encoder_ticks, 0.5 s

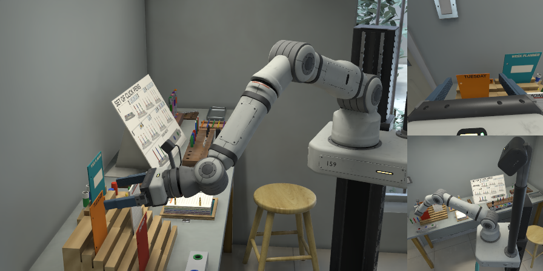R joints 16 63 69 73 -54 -48, 791 -391 1008, 36 -91 -21, -93 -38 1, 110. Torso joints 554. Base. Camera 1723 303 1531, -85 -43 -32, -45 89 0
2232,2765,2827,2874,1437,1505,110,554,0,0,2048

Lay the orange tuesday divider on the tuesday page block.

2224,2796,2775,2890,1406,1493,110,554,0,0,2048
